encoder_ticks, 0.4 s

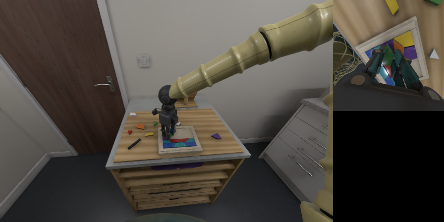R joints 139 20 48 122 -55 -55 19, 565 -3 80, 0 0 -100, 81 -59 0, 24. Torso joints 525. Base. Camera 138 1 530, 82 1 -58, 1 -100 0
3632,2281,2595,3437,1425,1427,2263,24,525,0,0,2048

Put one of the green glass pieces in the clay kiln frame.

3573,2361,2642,3448,1344,1360,1857,15,526,0,0,2048
